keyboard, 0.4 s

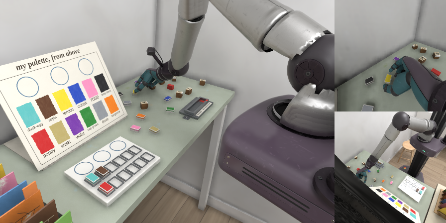R -96 459 973, -67 74 -5, -7 0 100, 26, tips 15 19 124, 15 75 126, 6 43 74, -10 40 66, -21 39 60. Base. Camera 496, 3 50 86, 100 -6 0

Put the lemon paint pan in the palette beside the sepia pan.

> a5 f12 w5 x2 thumb 0 2 -1 index -1 -3 0
